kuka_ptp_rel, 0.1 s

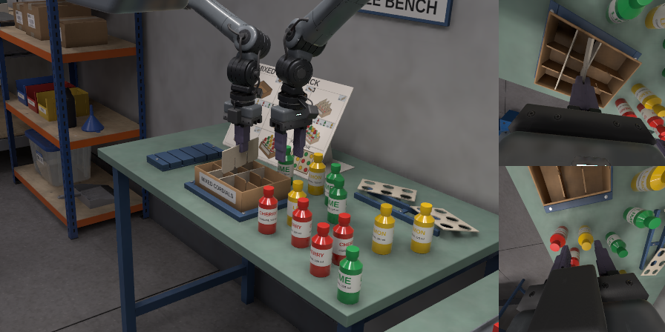R joints 83 31 -127 111 -53 -20 76, 344 -164 183, 0 1 -100, 100 0 0, 47. L joints 63 14 -106 90 -67 -27 -1, 350 35 140, 0 0 -100, 25 -97 0, 2. Torso joints 670. Base. Camera -601 -1205 704, 58 73 -37, 79 -61 3

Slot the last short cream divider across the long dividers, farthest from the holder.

L: PTP_REL {A1 0.25, A2 -2.91, A3 -0.32, A4 -3.03, A5 0.04, A6 1.21, A7 -3.38}
L: GRIP(0.0)
